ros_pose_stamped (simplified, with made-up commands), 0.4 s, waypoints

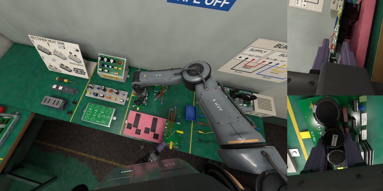R 465 -12 47, 0 0 -100, -27 -96 0, 34. L 83 -135 56, 59 -81 3, 1 -3 -100, 24. Base. Camera 211 -7 817, 31 -4 -95, -14 -99 0
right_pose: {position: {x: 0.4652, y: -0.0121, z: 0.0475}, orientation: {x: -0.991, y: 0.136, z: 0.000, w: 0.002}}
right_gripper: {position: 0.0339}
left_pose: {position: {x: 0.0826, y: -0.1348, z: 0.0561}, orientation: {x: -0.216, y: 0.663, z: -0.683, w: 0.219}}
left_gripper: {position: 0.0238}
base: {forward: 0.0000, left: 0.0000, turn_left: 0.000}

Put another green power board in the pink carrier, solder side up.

right_pose: {position: {x: 0.4629, y: -0.0075, z: 0.1351}, orientation: {x: -0.986, y: 0.165, z: -0.009, w: 0.012}}
right_gripper: {position: 0.0008}
left_pose: {position: {x: 0.0904, y: -0.0557, z: 0.0758}, orientation: {x: -0.347, y: 0.607, z: -0.709, w: 0.098}}
base: {forward: 0.0001, left: 0.0002, turn_left: 0.000}
